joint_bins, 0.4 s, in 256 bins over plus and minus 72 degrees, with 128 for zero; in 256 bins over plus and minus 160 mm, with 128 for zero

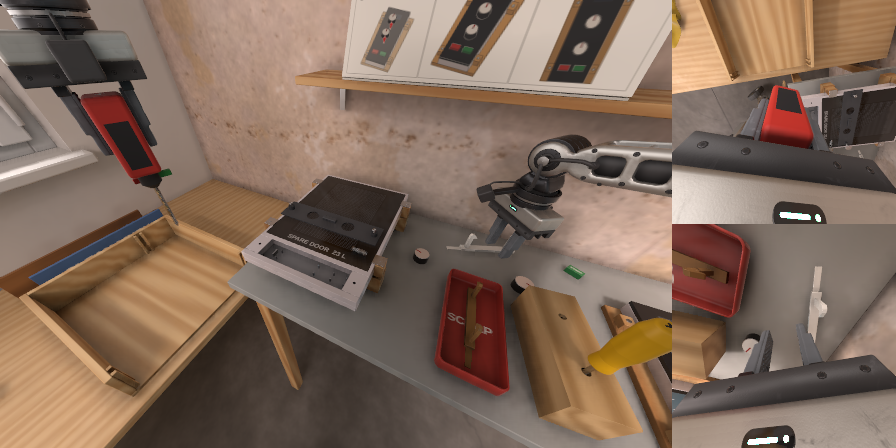R joints 108 59 -119 88 -80 76 108, 477 -364 67, 0 0 -100, 99 13 0, 34. L joints 138 47 -119 83 -61 102 -109, 451 302 310, 0 0 -100, 65 -76 0, 42. Torso joints 394. Base. Head 0 40. Camera 125 0 427, 76 0 -64, 0 -100 0

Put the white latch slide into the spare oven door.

120 116 131 99 135 128 130 78 128 128 128 128 128 128 128 74 128 128 128 128 128 128
